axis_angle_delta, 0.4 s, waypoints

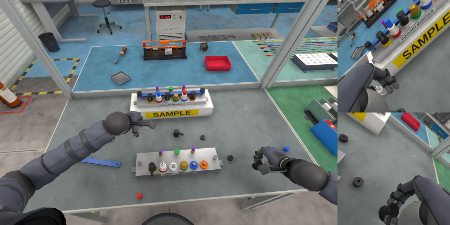R 404 -320 74, 0 1 -100, 100 5 0, 17, tips 15 32 124, 23 64 125, 5 63 125, -10 43 56, -22 42 51. L 477 196 109, -1 0 -100, -100 -9 1, 36, tips 15 -21 124, 24 -72 125, 6 -72 125, -10 -40 66, -22 -40 59. Base. Camera 125 11 694, 62 8 -78, 14 -99 0

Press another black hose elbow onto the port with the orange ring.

right position: -0.8 11.8 1.6; rotation: -0.01 0.00 -1.00 25.5; gripper: 0.2; thumb: 0.2 3.3 -1.5; index: -0.2 -1.8 -0.7; middle: 0.0 -1.7 -0.8; ring: 0.0 0.0 0.0; little: 0.1 0.0 0.1
left position: 8.4 8.7 -1.8; rotation: 0.01 -0.01 1.00 16.6; thumb: 0.0 0.0 0.0; index: 0.1 0.0 0.0; middle: 0.0 0.0 0.0; ring: 0.0 0.0 0.0; little: 0.0 0.0 0.0
base: 0.0 0.0 0.0
